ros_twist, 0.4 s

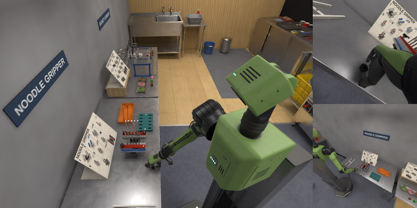R 244 -410 788, 9 -3 -100, 96 -28 9, 25, tips 17 19 107, 17 75 108, 7 43 74, -10 40 66. Base. Camera 437 226 1973, -26 -71 -65, -93 36 -2

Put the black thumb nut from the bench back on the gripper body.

twist: {linear: {x: 0.000, y: 0.000, z: -0.013}, angular: {x: 0.00, y: 0.00, z: -0.01}}
gripper: {position: 0.024}
thumb: {thumb_x: 0.000, thumb_y: 0.000, thumb_z: 0.000}
index: {index_x: 0.000, index_y: 0.000, index_z: 0.000}
middle: {middle_x: 0.000, middle_y: 0.000, middle_z: 0.000}
ring: {ring_x: 0.000, ring_y: 0.000, ring_z: 0.000}
cmd_vel: {linear: {x: 0.000, y: 0.000}, angular: {z: 0.000}}
